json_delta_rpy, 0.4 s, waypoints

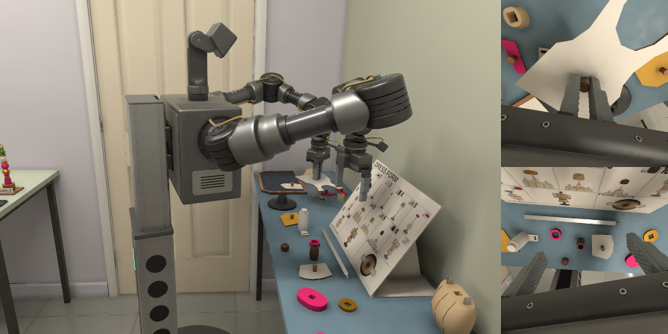R 441 -276 235, 0 0 -100, 0 -100 0, 110. L 573 126 132, 1 0 -100, -89 -45 -1, 13. Base. Camera -211 -1133 627, 34 89 -30, 93 -36 2

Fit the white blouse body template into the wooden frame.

{"right": {"position": {"x": 0.1, "y": 0.4, "z": 0.1}}, "left": {"position": {"x": -15.0, "y": 112.5, "z": 16.0}, "rotation": {"roll": 0.0, "pitch": 0.5, "yaw": 25.7}, "grip": 0.00}}
